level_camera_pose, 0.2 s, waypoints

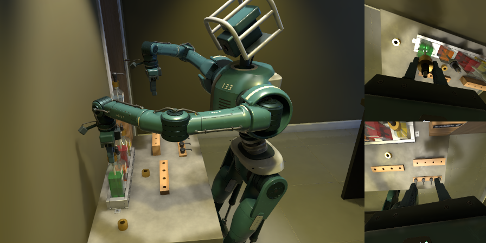R -160 491 1336, 0 100 1, -25 0 97, 46. L -290 600 926, 0 100 0, -15 0 99, 35. Base. Camera 821, -2 45 90, 100 3 0
R460623584500600501475500597046 L427650481500600500485500599035 B500500500

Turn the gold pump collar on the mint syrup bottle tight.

R460623584500600500476500597046 L427650481500600500567500574000
